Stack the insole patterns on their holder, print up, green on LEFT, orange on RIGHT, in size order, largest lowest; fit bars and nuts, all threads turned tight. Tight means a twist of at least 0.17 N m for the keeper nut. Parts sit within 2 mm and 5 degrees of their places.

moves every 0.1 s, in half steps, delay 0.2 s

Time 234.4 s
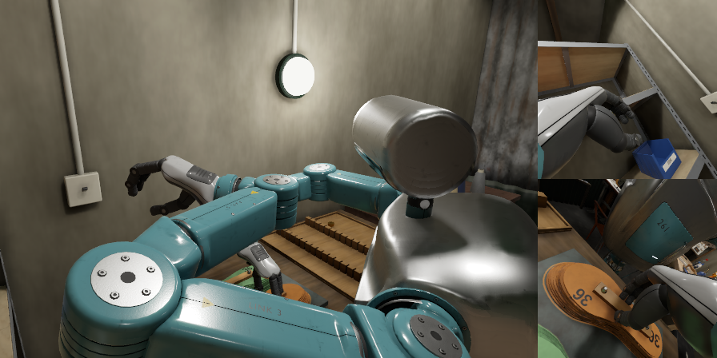C518 R500643443500600498567499425021t515529624i524565625m507565625e537587499 L451561394421555526558581504031t515476625i524430625m506430625e469558319

R500476500500502500500t500495500i500505500m500505500
R500456506500506500500
R507448525500520500500e533470524
R516452549500540500500t500498500i500502500m500503500
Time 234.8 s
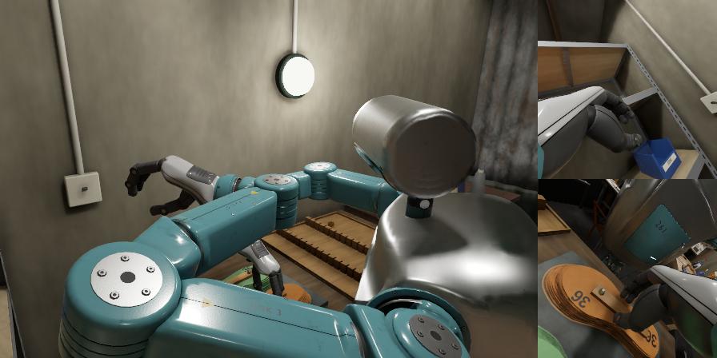C518 R500638443500600498565499424031t515524624i524570625m507570625e538585500 L451561394421555526558581504031t515476624i524430625m506430625e469558319

R523464579500562500500t500498500i500502500
R527476602499580499500
R528480616499590499500
R527476620499592499500e641490534
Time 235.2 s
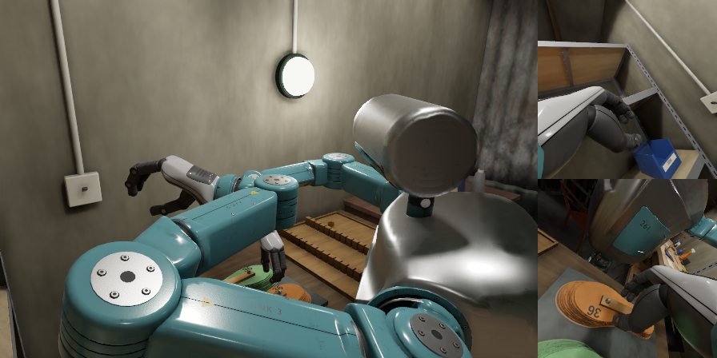C518 R504630458499600499528499404035t515522624i524572625m507573625e558581511 L451561394421555526558581504031t515476624i524430625m506430625e469558319

R523472625499590499500
R521468628499590499500
R521468628501592499500
R522468626501592499500
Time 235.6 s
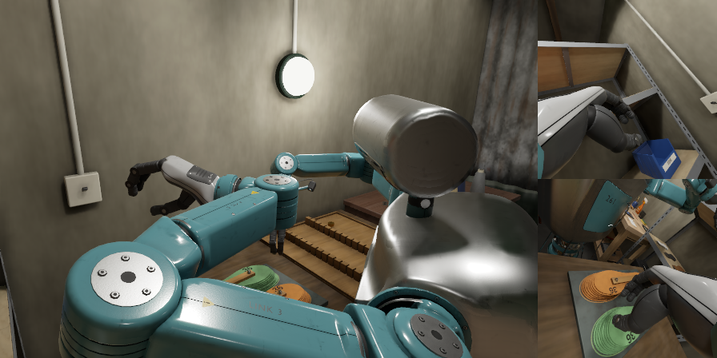C518 R510624485498600498461497408036t515522624i524572625m507573625e587580515 L451561394421555526558581504031t515476624i524430625m506430625e469558319

R522470623500590500500
R526476622499590499500
R530482614499592499500
R534488610501592499500
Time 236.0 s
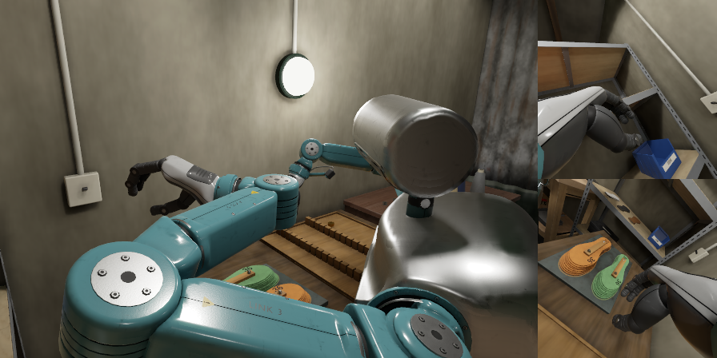C518 R515618511498600498412498452036t515522624i524572625m507573625e604582513 L451561394421555526558581504031t515476624i524430625m506430625e469558319

R539496601501590499500
R545504594501590499500e544510483
R549512586501592499500e540512485
R553520579501592499500e533510487
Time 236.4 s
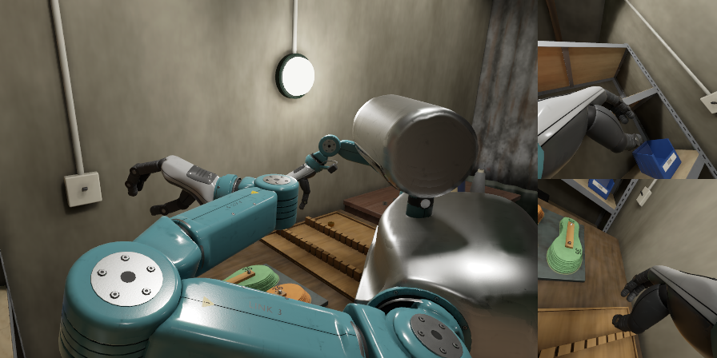C518 R524617533498600499402498518036t515522624i524572625m507573625e615583509 L451561394421555526558581504031t515476625i524430625m506430625e469558319

R558524573501592499500e525504487
R561530570501592499500e518502492
R564536567500592497500e508502497
R565538565500592497500
